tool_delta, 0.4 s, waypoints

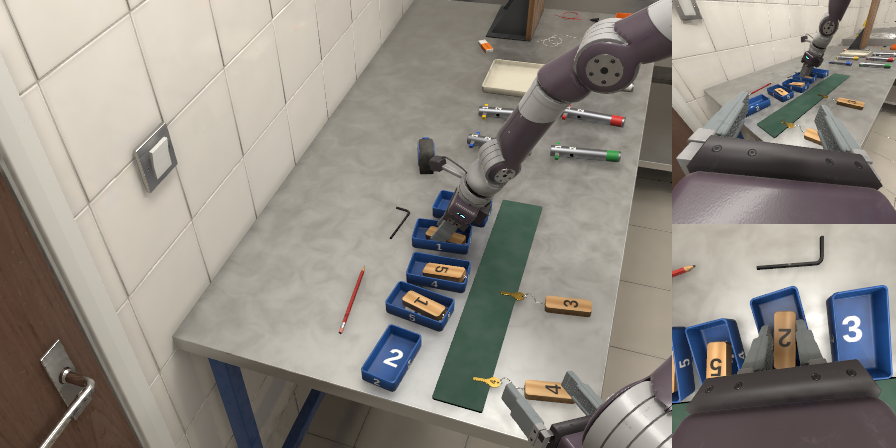R 130 964 1049, -42 89 18, 39 0 92, 34. L 215 847 581, -38 7 92, 90 28 34, 94. Camera 993, -6 66 75, 100 9 0

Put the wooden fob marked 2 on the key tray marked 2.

R499500502500500500490 L500500500500500500500
